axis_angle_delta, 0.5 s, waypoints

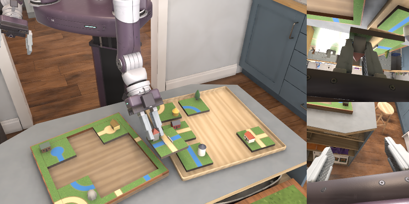R 288 -177 210, 70 51 -50, 71 -56 43, 94. L 438 428 116, 44 52 -73, -75 66 1, 21. Base. Camera 993 633 688, -74 -28 -61, -35 94 0

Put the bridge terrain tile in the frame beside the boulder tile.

right position: 0.0 0.0 0.0; rotation: 0.27 -0.88 0.38 0.1
left position: 12.3 -11.5 -1.3; rotation: -0.08 0.00 1.00 3.9; gripper: 0.0
base: 0.0 0.0 0.0
